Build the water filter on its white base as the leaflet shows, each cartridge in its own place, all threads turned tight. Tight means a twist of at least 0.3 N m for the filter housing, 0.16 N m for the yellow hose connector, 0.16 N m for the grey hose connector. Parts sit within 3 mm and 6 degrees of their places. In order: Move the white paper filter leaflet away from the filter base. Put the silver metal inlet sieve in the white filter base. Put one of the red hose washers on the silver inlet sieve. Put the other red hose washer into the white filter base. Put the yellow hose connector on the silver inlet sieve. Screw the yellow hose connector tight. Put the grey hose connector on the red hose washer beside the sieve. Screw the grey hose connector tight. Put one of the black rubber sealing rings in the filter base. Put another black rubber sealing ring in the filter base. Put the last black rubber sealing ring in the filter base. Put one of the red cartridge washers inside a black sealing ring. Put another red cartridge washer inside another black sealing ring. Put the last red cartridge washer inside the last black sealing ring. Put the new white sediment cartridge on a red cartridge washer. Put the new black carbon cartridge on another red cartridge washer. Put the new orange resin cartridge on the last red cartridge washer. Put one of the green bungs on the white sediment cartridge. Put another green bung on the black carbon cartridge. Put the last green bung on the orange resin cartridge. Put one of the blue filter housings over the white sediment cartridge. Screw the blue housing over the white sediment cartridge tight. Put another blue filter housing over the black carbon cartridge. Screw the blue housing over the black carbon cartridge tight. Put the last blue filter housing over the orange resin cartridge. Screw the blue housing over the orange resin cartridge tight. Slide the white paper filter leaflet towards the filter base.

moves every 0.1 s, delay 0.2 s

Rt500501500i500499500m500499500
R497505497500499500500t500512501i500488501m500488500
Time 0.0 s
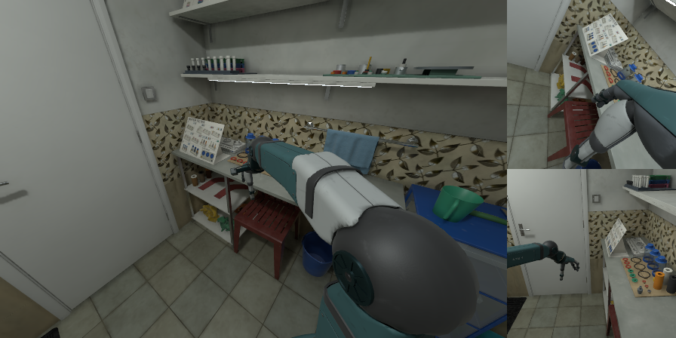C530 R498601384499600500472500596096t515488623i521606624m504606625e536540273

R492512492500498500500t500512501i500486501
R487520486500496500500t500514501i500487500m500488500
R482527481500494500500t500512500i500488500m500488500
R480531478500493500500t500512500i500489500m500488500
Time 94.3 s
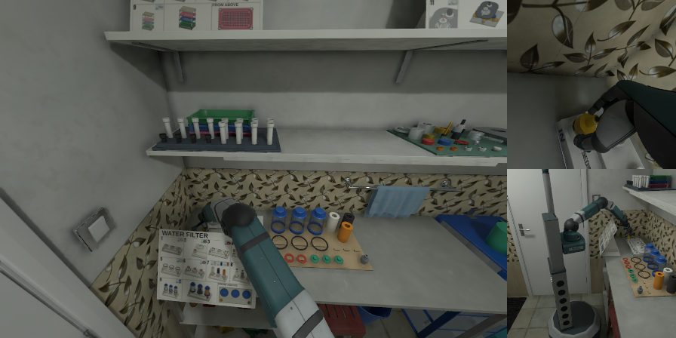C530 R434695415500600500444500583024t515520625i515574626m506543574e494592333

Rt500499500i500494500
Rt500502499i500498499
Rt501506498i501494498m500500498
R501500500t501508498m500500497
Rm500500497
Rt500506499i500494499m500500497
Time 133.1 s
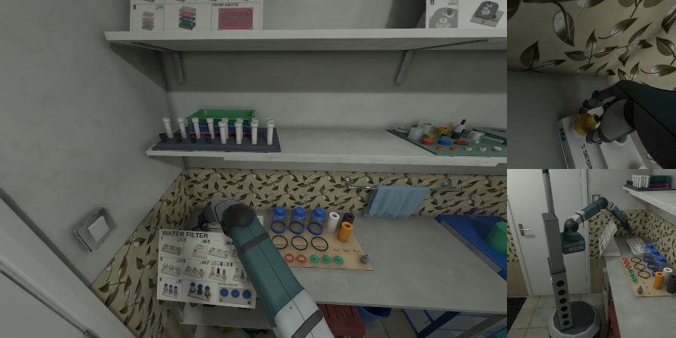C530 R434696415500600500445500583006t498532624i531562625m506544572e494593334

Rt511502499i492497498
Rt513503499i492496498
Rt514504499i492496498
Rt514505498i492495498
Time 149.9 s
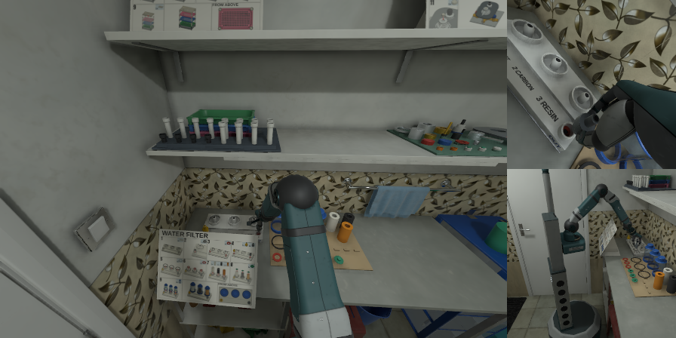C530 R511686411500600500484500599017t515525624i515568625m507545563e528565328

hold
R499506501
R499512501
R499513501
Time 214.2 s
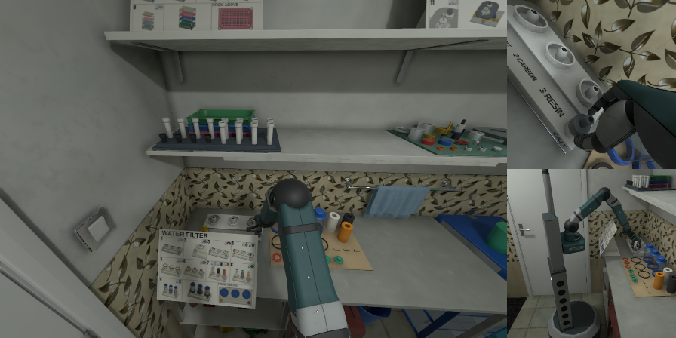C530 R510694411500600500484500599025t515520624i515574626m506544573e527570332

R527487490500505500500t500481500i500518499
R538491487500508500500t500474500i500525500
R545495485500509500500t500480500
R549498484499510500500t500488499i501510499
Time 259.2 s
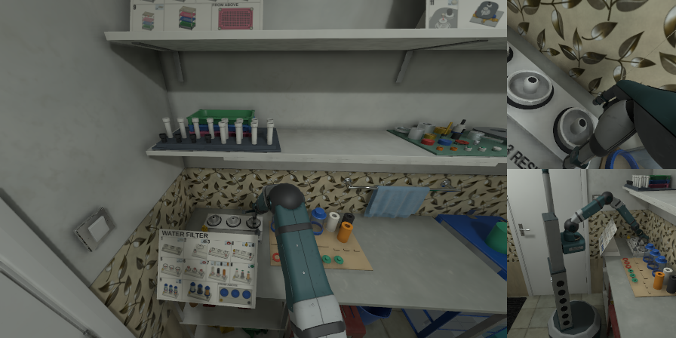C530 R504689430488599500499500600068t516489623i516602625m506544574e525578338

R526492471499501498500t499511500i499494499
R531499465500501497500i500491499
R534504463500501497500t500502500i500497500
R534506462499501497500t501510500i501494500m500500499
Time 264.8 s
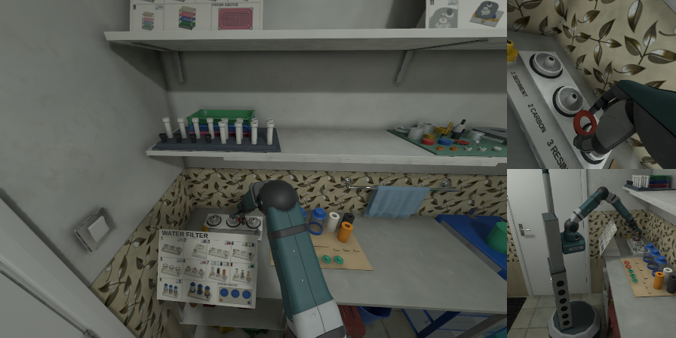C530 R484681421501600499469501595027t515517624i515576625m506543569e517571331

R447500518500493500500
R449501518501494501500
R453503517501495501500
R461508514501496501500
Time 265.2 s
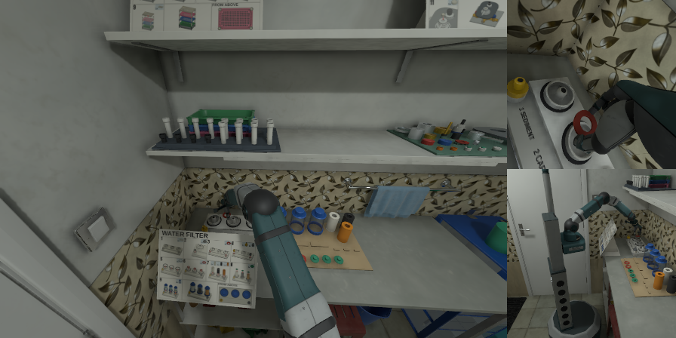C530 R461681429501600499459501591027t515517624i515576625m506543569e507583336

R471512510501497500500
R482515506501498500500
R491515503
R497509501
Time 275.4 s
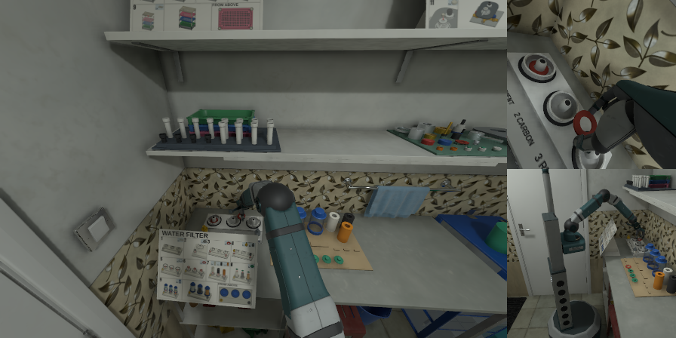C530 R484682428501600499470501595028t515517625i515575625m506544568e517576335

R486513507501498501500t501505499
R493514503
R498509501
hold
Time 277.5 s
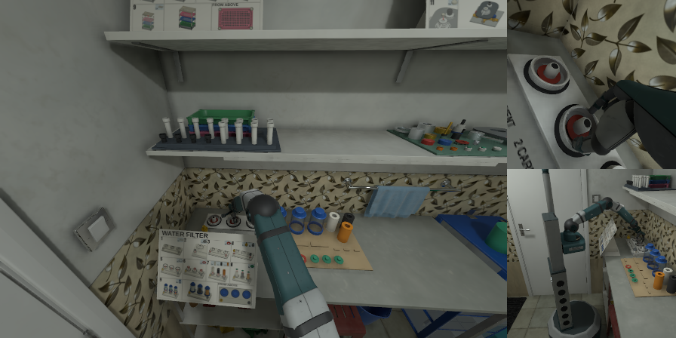C530 R473695434500600500466500594033t515513624i515579626m506544568e511591341

Ri500502500
Ri500503500
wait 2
R501490500
R502480499
R507477496500501500500m500500502
R514481491500502500500i500499500m500500504
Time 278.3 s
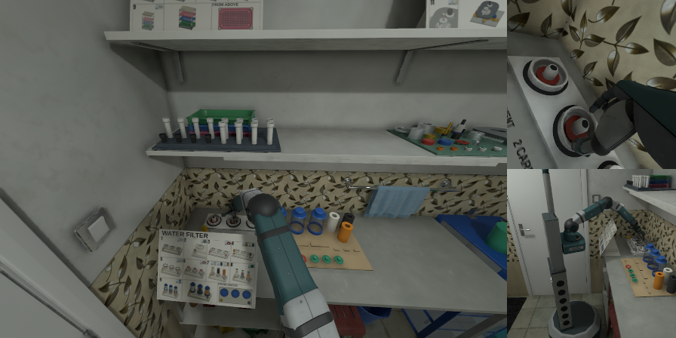C530 R473692434500600500466500594036t515512624i515582626m506544568e511589341

R525487486500503500500m500500505
R534491480499504500500
R540494477499505500500
R544497475499506500500m500500501
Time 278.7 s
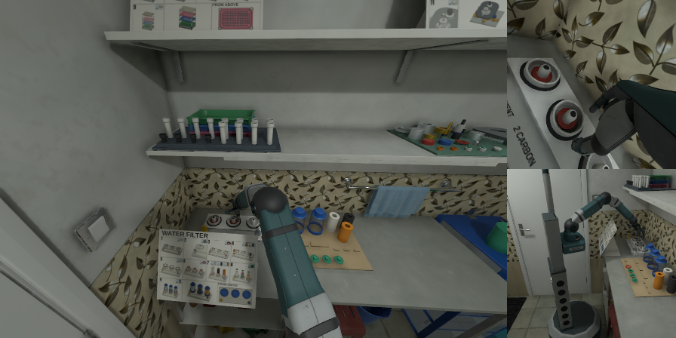C530 R481685429500600501469499595035t515512624i515581626m506544573e514580337

R545499475499507500500
R546499475500507500500
R546500474500507499500
R546501474499507499500
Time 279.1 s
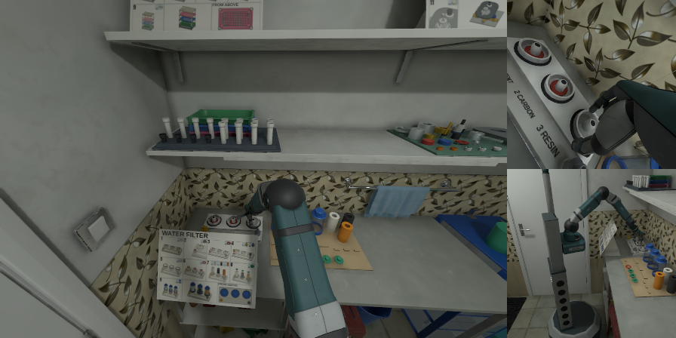C530 R499684418499600500479500598035t515512624i515581626m506544574e522570331

R546501475499508500500
R546501475499509500500
R546501474499509500500
R546502473499509499500
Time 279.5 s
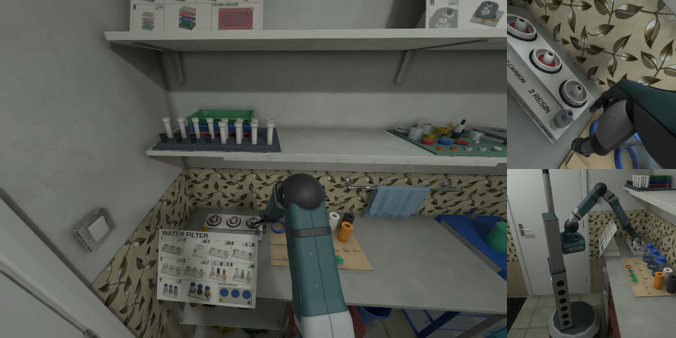C530 R519684407500600500490500600035t515512624i515581626m506544574e530562325

R546502473500509499500
R546503473500510499500
R546504473500510500500
R545504473499510500500
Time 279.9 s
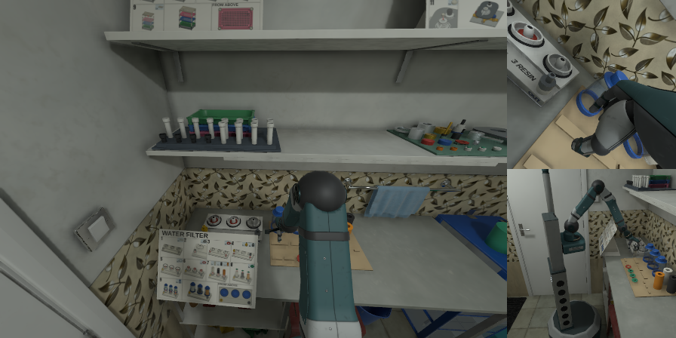C530 R538685395500600501504500600035t515512624i515581626m506544574e538558320

R543505474499510500500
R540508476500510500500
R533511481500508499500
R524514486500506499500
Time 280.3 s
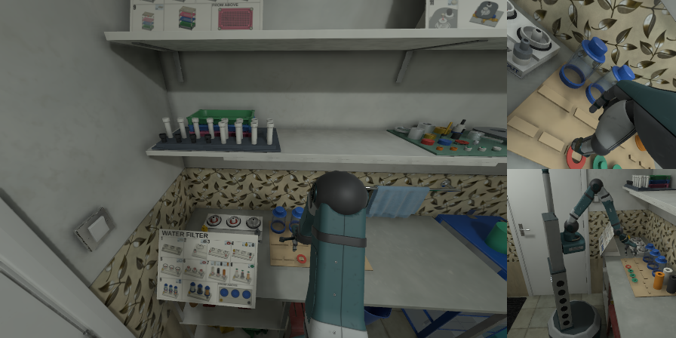C530 R556687384500600500519500598035t515512624i515581626m506544574e546555317

R515516491
R508515496500502500500
R504509499
R502503499
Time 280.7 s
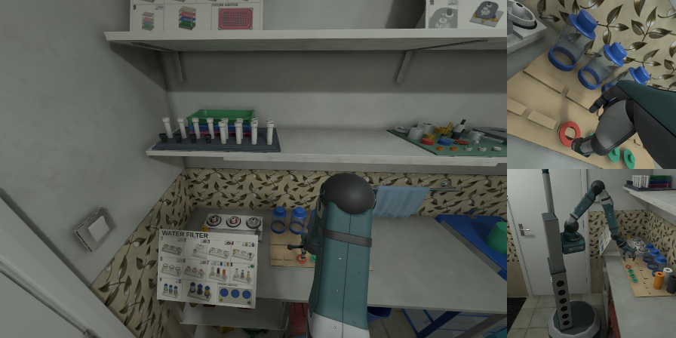C530 R564693379500600500527500596035t515512624i515581626m506544574e551558319

hold
hold
R500511500
R499522500
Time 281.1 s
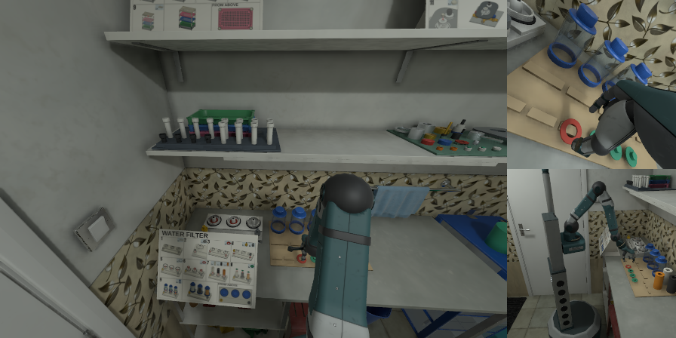C530 R565694379500600500528500596035t515512624i515581626m506544574e552559320

R499525500
R500522499
R500516499
R500510500
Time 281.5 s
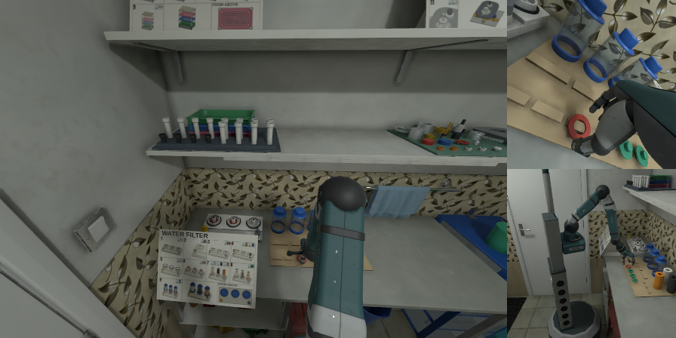C530 R565703378500600500528500596035t515512624i515581626m506544574e554565326

R500505500
R500502500
hold
Rt500505500i500495500
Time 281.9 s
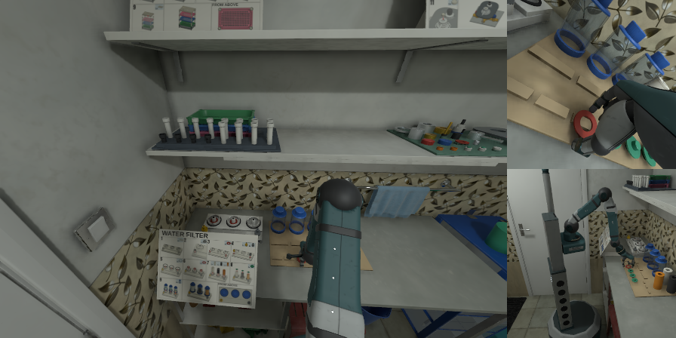C530 R565707378500600500528500596035t515512624i515581626m506544574e555569330

hold
Rt500505500i500495500
Rt500504500i500495500
Rt500501500i500498500
Rt500503499i500496499m500500498
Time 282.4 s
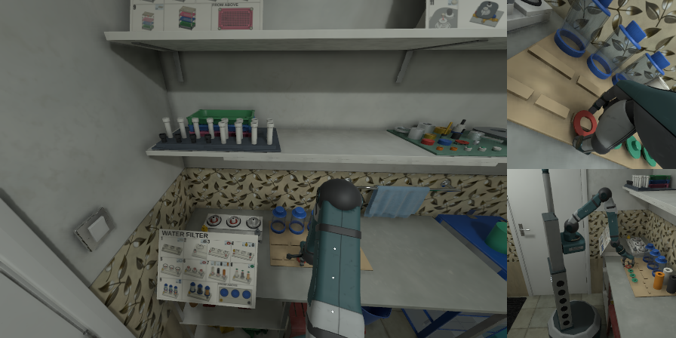C530 R565707378500600500528500596029t516516624i515577626m506544574e555569330

Rm500500497
Rt500505499i500495499m500500497
Rt500505500m500500497
Rm500500497
Ri501496500
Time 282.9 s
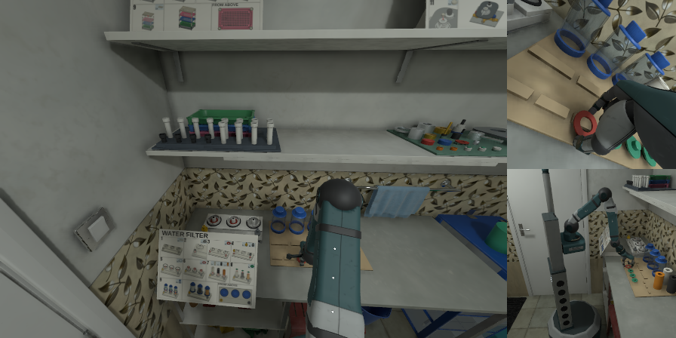C530 R565707378500600500528500596028t515516624i515575625m506544571e555569330

R500498500
R500491500
R499484501
R495480504500498500500
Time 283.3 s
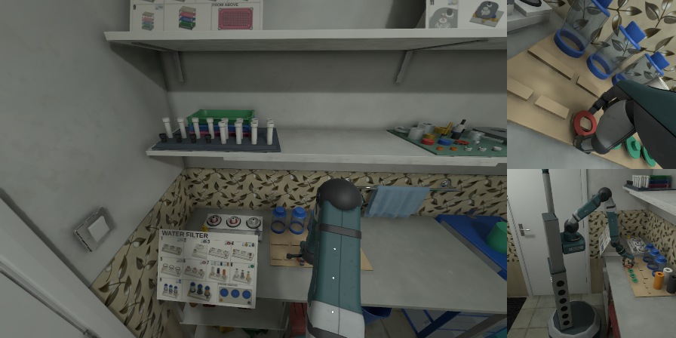C530 R565706378500600500528500596028t515517624i515576625m506544569e555569329

R489480509500496500500
R479482517499494500500
R471484524499492500500
R465485529500491500500
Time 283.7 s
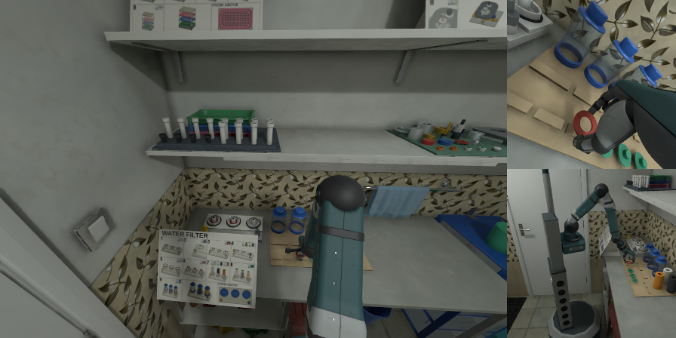C530 R561698381500600500524500597028t515517624i515576625m506544568e552563325

R461487531501490500500
R460488532500491500500
R459489532500491501500
R459490532500491500500
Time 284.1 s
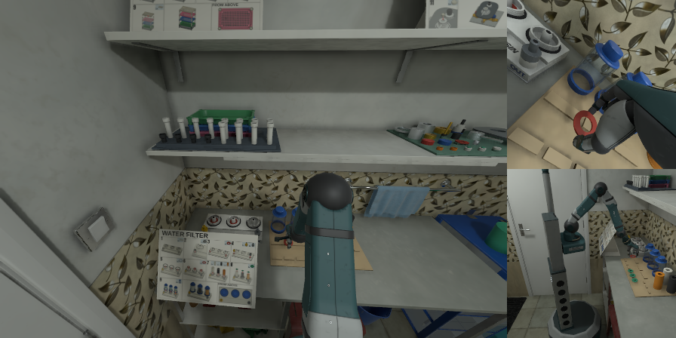C530 R546692394500600500510500600028t515517624i515576625m506544568e544561324

R460490533501492500500
R461490533501493501500
R461491533500493501500
R461491533500493500500
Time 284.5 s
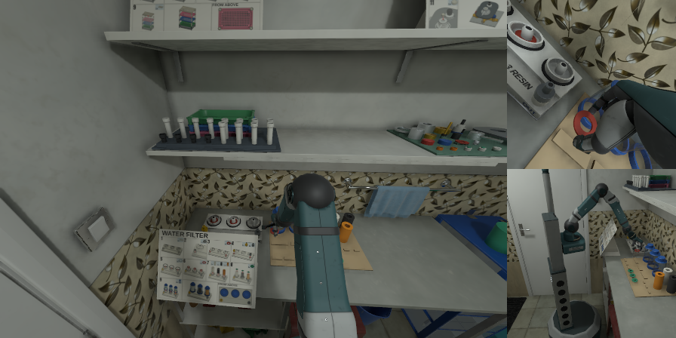C530 R530688408500600500497500600028t515517624i515576625m506544568e537563327

R462493533501493500500
R464495531501494500500
R468496528500495501500
R475500522500497501500
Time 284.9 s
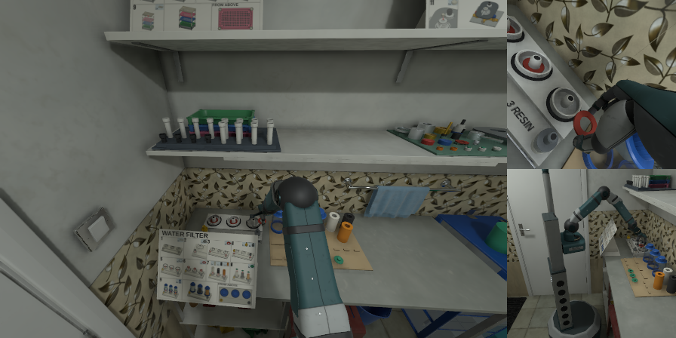C530 R513684422500600500487500599028t515517624i515575625m506544568e530569332

R481505516501498501500
R489510510501498500500
R494513505
hold
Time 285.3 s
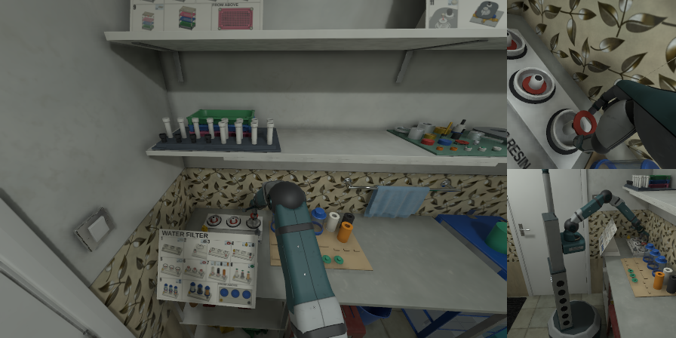C530 R504685431500600499482501598028t515517624i515575625m506544568e525576336

R499503500
hold
hold
R501506500
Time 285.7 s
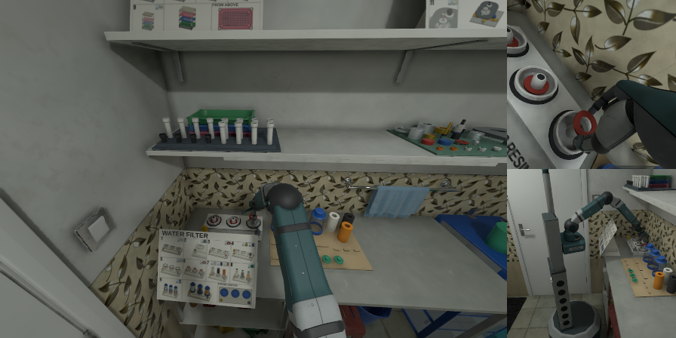C530 R503688432500600500481500598028t515517624i515575625m506544568e524579338

R501513499
R501514499
R500512500
R500508500
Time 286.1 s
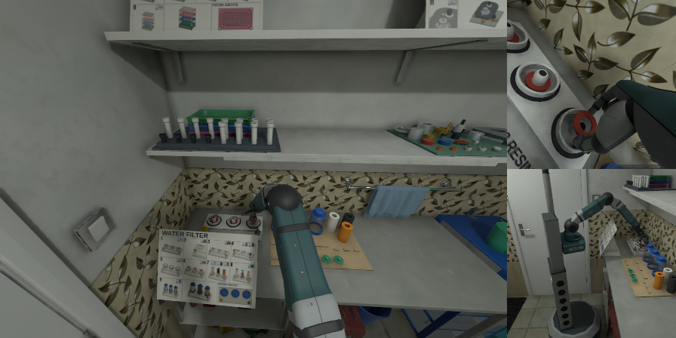C530 R503692432500600500481500598028t515517624i515575625m506544568e524580339

R500506500t501503500i500497500
Rt500501500i500499500
R500501500t500499500i500501500
Rt500497500i500503500
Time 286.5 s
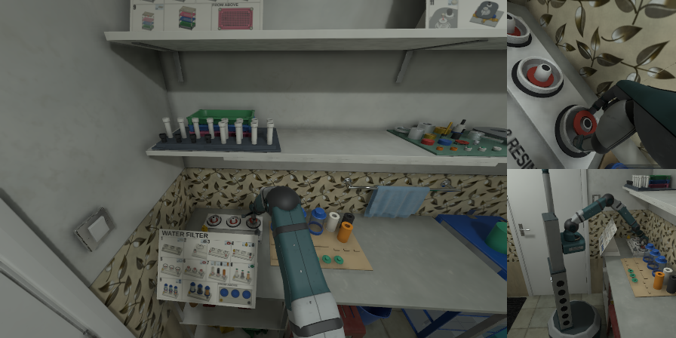C530 R503695432500600500481500598028t516517624i515576626m506544568e524582341

Rt500495500i500504500
hold
Rt500495500i500503500
Rt500496500i500503500
Rt500499500i500503500
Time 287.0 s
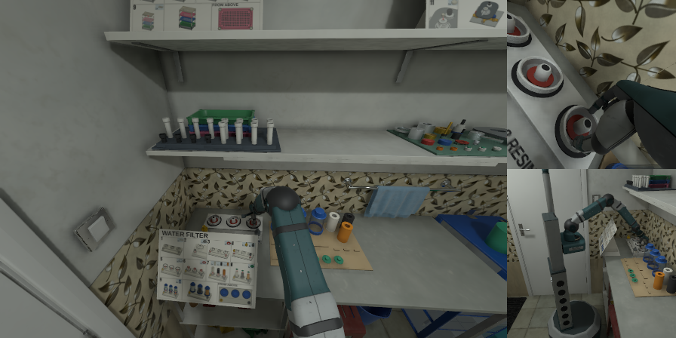C530 R503695432500600500481500598032t515514624i515579626m506544568e524583341

hold
Rt500501500
Ri500504500
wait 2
R501489501i500504500
R503477501500501500500i500505500
R511471499500502500500i500501500m500500502
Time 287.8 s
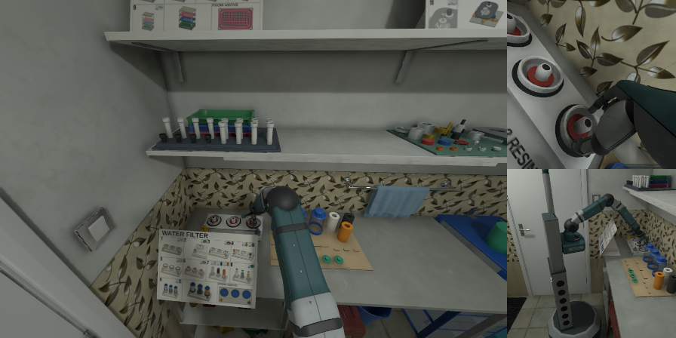C530 R503695432500600500481500598035t515512624i515580626m506544568e524582341

R520469498500503500500t500496500i500503500m500500504
R530469498500505500500i500502500m500500504
R539470498499507500500m500500503
R543471498499507500500m500500502
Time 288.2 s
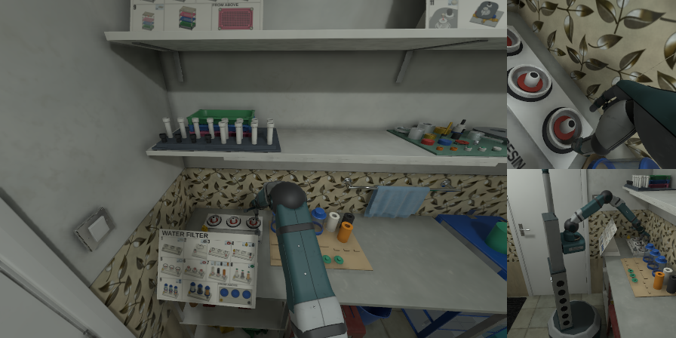C530 R507684432500600500484500599038t515511624i515584626m506544570e527575336

R545473498500508500500
R547477498500508500500
R549480498500508500500
R550486499500508500500
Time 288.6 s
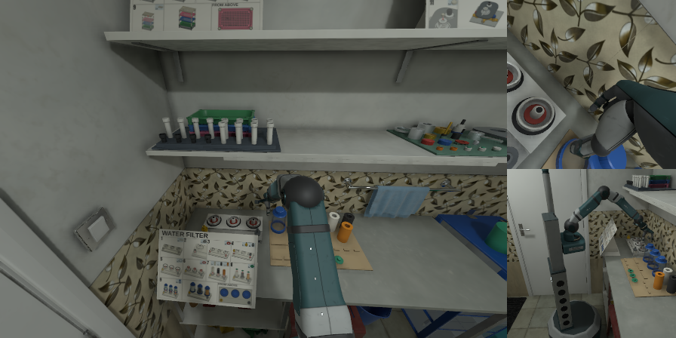C530 R525671431500600500495500600042t515508624i515586626m506544574e534567330

R552490499499509500500
R553494499499509500500
R554496498500509500500
R554498498500509499500
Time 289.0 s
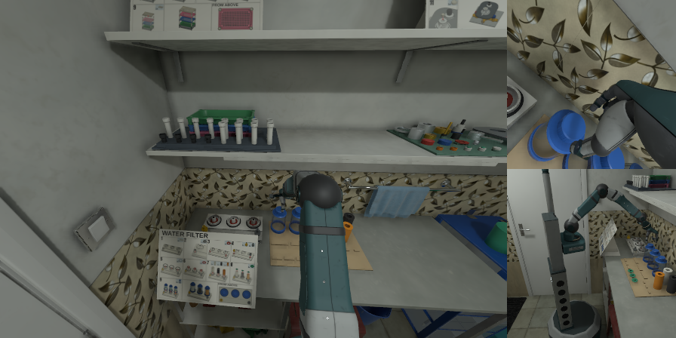C530 R546664430500600500508500600042t515508624i515586626m506544574e542564327

R554499499500508499500
R553500499500508500500
R553501498500509500500
R553501498500509500500
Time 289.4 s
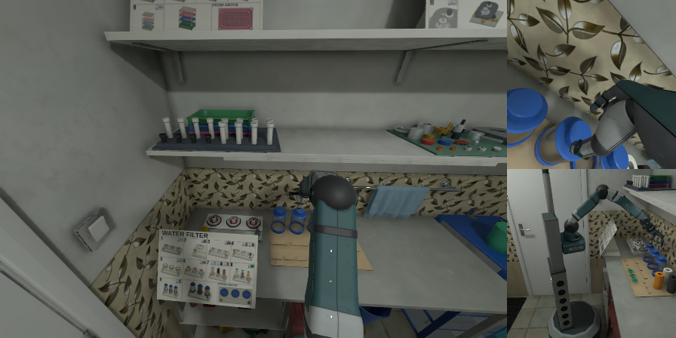C530 R569663430500600500521500598042t515508624i515586626m506544574e550565327

R554502498500508500500
R554504498500508499500
R553505498501508499500
R550506498501507500500
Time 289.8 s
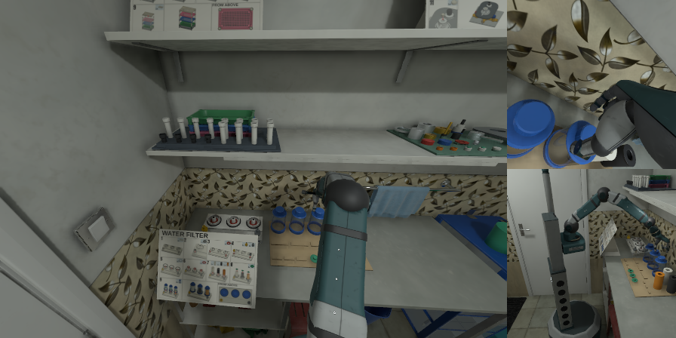C530 R591664429499600499534501594042t515508624i515586626m506544574e559569328

R546508498500507500500
R538511499500505500500
R529514499500504499500
R518516499
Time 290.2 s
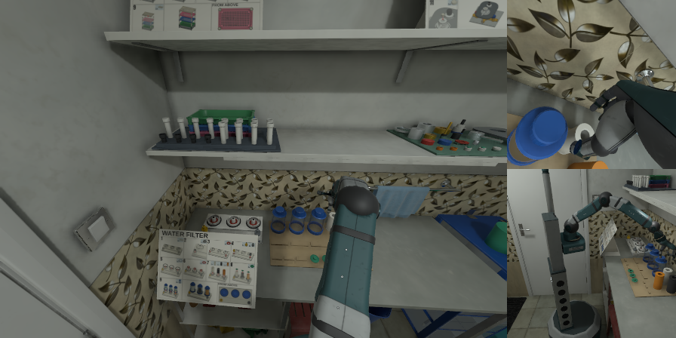C530 R612667429499600500545501589042t515508624i515586626m506544574e568575330

R508515499
R503509499
hold
hold
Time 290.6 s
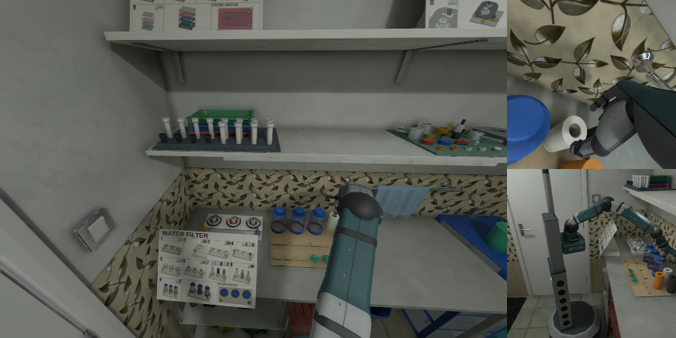C530 R621673429500600499548501588042t515508624i515586626m506544574e572581332

hold
R500511500
R500522500
R500524500
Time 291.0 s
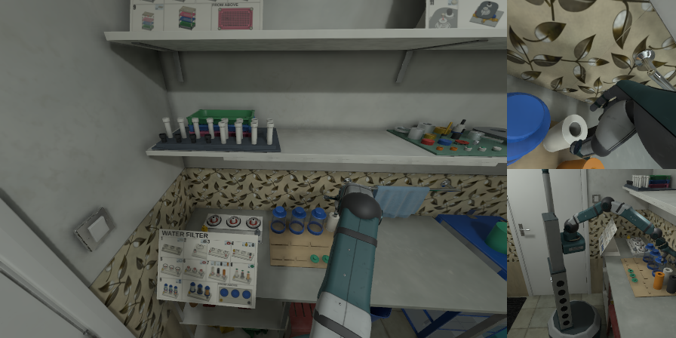C530 R621674429500600500548500588042t515508624i515586626m506544574e573582332

R500520500
R500515499
R500510500
R500506500
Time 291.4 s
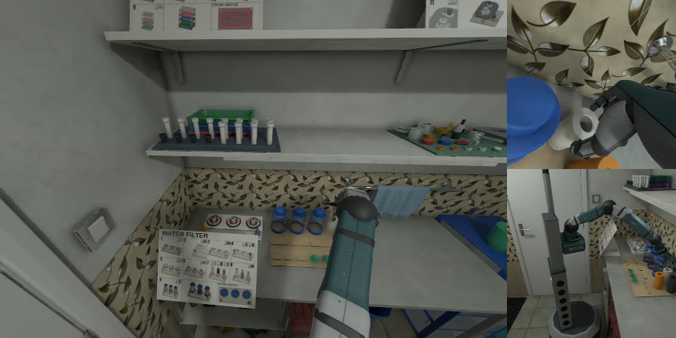C530 R621684429500600500548500588042t515508624i515586626m506544574e574586335

hold
hold
Rt500505500i500495500
hold
hold
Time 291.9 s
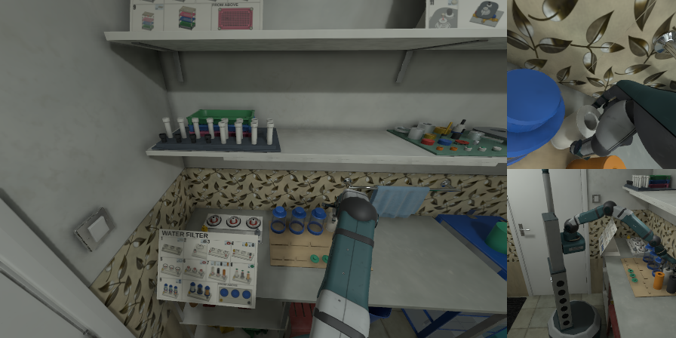C530 R621686429500600500548500588042t515508624i515586626m506544574e574588335

Rt500503500i500495500
Rt500503500i500495500
Rt500499500i500500499
Rt500505500i500495500
Rt501511499i501489499m500500497
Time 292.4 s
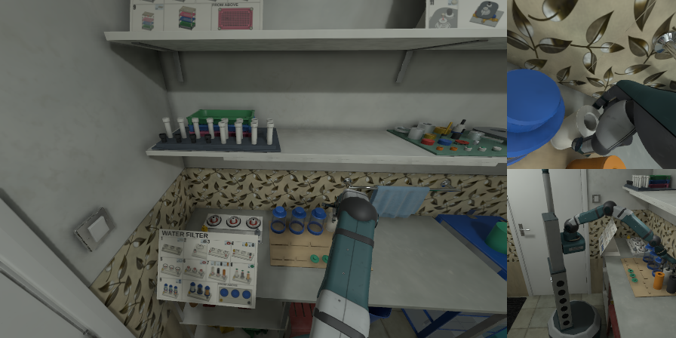C530 R621686429500600500548500588034t515512625i515579625m506544574e574588335

Rt501516498i501484498
Rm500500497
Rt501517497i502483497m500500497
Rm500500497
Rm500500497
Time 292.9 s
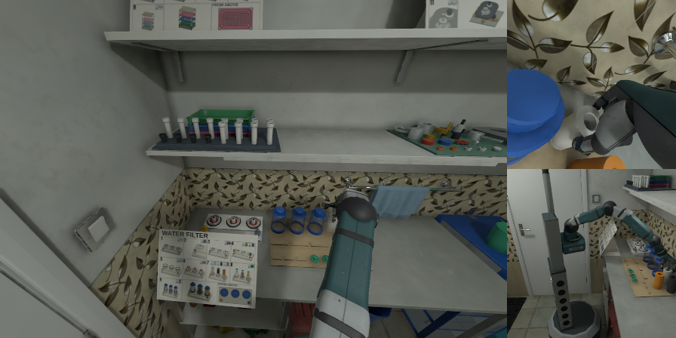C530 R621686429500600500548500588032t515514624i515578625m506544571e574588335

R500498500m500500497
R500490501
R499482502m500500497
R494477509501499500500
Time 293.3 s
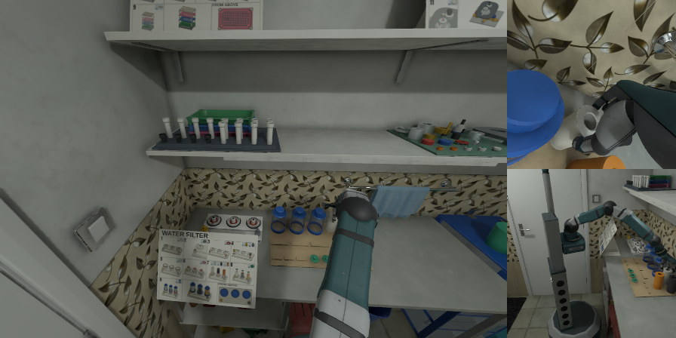C530 R621685429500600500548500588031t515514624i516578625m506544567e574588335

R489476518501498500500
R480477527501495499500m500501498
R471479533502493499500
R462482531502493499500
